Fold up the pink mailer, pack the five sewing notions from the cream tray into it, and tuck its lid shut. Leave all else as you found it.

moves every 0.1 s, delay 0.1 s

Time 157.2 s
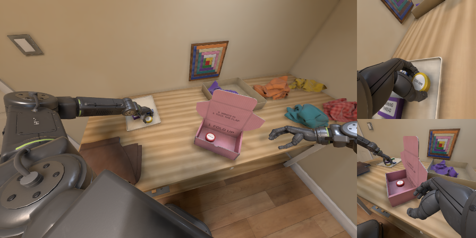C548 R601608315440577479467500594034t513516604i518563605m503563605r489563602l477565592e621564231 L450641378500600500455500411043t513489605i520433605m505434605r492466549l482466545e397557309 E527548

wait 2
L501485498r500499498l500499499
L504470497
L517458493
L531455488
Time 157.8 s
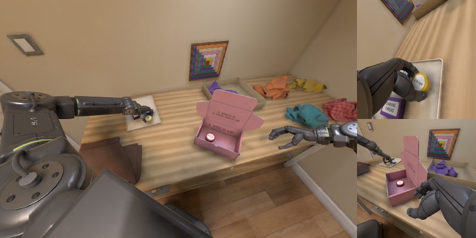C548 R601608315440577479467500594034t513516604i518563605m503563605r489563602l477565592e621564231 L451636377500600500455500411043t513489604i520433605m505434605r492465548l482465543e395556307 E527548

L545459484501501500500
L552467481502502500500
L557474479505506499500
L560479478508509498500e516497518
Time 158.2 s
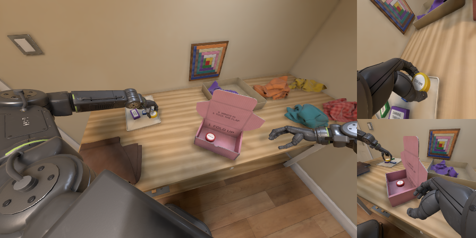C548 R601608315440577479467500594034t513516604i518563605m503563605r489563602l477565592e621564231 L465623372500600501454501411043t513489604i520433605m505434605r492465547l482465543e397554309 E527548

L562482477511513497500e519498519
L563485476512515497500e522500521
L563488475512517496500e526503522
L563491474510517496500e529505523
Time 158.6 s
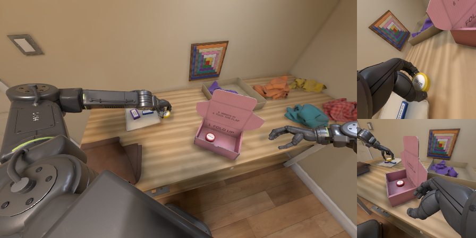C548 R601608315440577479467500594034t513516604i518563605m503563605r489563602l477565592e620564231 L486617366504599513442513420043t513489604i520433605m505434605r492465547l482465543e404554316 E527548

L563494474507516496500e534503525
L564496474503515498500e541503527
L564498474499514499500
L564499474495514501500
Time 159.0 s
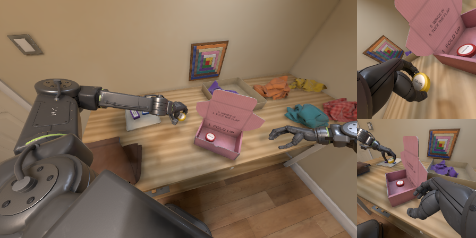C548 R601608315440577479467500594034t513516604i518563605m503563605r489563602l477565592e620564231 L507615358510598519429520433043t513489604i520433605m505434605r492465547l482465543e416555325 E527548

L563501474493513502500
L562501475491512503500e558496521
L557503477491510504500e558494517
L550506481492507505500e555493513
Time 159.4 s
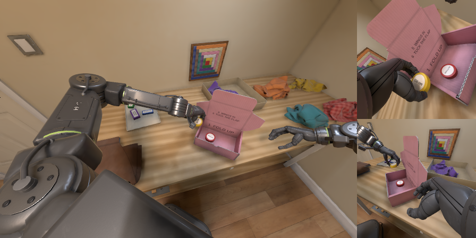C548 R601609315440577479467500594034t513516604i518563605m503563605r489563602l477565592e620564231 L529616349509599510419513443043t513489604i520433605m505434605r492465547l482465543e435555332 E527548

L539523486493504506500
L529539491495502507500
L518546494496501505500
L509544496498500503500
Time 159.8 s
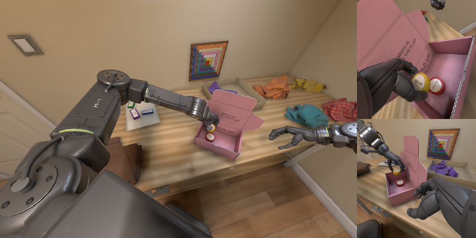C548 R601608315440577479467500594034t513516604i518563605m503563605r489563602l477565592e620564231 L542624344502600501416502446043t513489604i520433605m505434605r492465547l482465543e450558334 E527548

L503534498
L500524499
L499514499
hold
